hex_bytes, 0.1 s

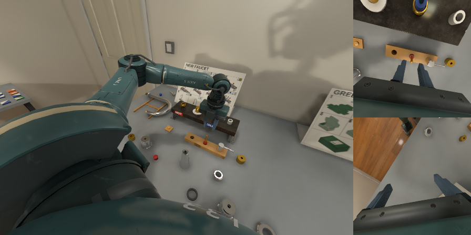R 494 138 -47, 0 100 1, -31 -1 95, 110. L 154 398 410, 0 100 1, 85 0 -53, 31. Base. Head 47 40. Camera 532, 0 64 76, 100 0 0

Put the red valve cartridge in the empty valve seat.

8008008008008008000007D880885E800800800B7E800800800800800
